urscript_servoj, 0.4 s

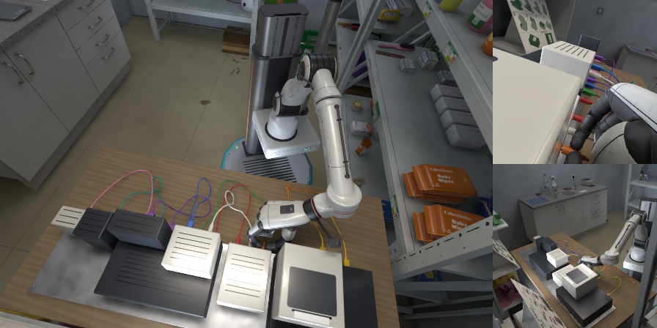R joints 8 26 87 -81 88 107, 662 -291 33, 24 -32 -91, -43 -88 20, 0, tips 24 53 155, 26 78 158, 9 65 89, -15 62 79, -32 60 72. Torso joints 284. Base. Camera 854 -434 810, -54 18 -82, 24 97 5
servoj([0.1433, 0.4466, 1.5111, -1.4150, 1.5332, 1.8588])
rq_move(255)
set_thumb([0.024, 0.053, 0.155])
set_index([0.026, 0.078, 0.158])
set_middle([0.009, 0.065, 0.089])
set_ring([-0.015, 0.062, 0.079])
set_little([-0.032, 0.060, 0.072])
set_torso([0.284])
set_base([0.000, 0.000, 0.0000])

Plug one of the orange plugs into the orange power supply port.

servoj([0.1445, 0.4557, 1.4976, -1.4157, 1.5315, 1.8533])
set_thumb([0.029, 0.080, 0.138])
set_index([0.032, 0.051, 0.140])
set_little([-0.031, 0.060, 0.072])
set_base([0.000, 0.000, 0.0002])
